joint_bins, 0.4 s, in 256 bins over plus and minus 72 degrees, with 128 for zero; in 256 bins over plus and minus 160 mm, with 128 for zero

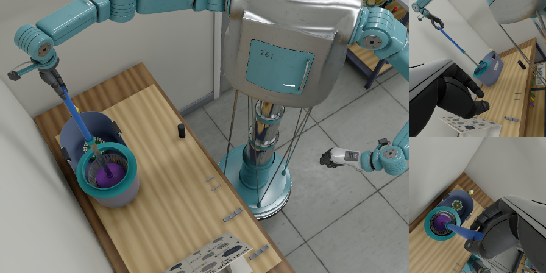R joints 115 53 -106 39 88 -111 112, 460 -567 772, 26 39 -88, -59 -66 -46, 19, tips 16 29 124, 22 62 125, 4 64 124. L joints -1 59 -17 107 111 -64 -79, 299 242 483, 2 -34 -94, -7 94 -34, 2, tips 15 -34 124, 16 -59 125, 6 -44 74. Torso joints 741. Base. Camera 956 50 1775, -43 -16 -89, -31 95 -2

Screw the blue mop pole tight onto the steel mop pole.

130 127 125 127 136 124 170 15 127 110 134 129 140 132 127 133 129 128 128 128 128 128 128 128 6 128 128 128 128 128 128 128 128 128 128 128 128 128
